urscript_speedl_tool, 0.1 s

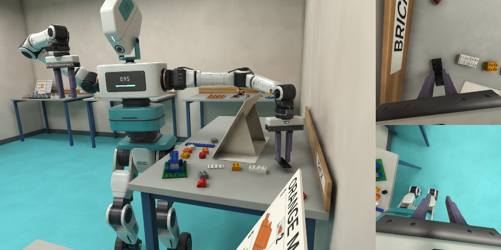R -525 98 1111, 0 100 0, -98 0 21, 48. L 355 370 948, 0 100 0, -100 0 0, 25. Base. Camera 411, -1 22 97, 100 5 0

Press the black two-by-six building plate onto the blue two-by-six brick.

speedl(in_tool([0.000, 0.000, 0.000, 0.00, 0.00, 0.00]), a=5) # right
rq_move(160) # right
speedl(in_tool([-0.003, 0.225, -0.121, 0.00, 0.00, 0.00]), a=5) # left
rq_move(255) # left
set_base([0.000, 0.000, 0.00])
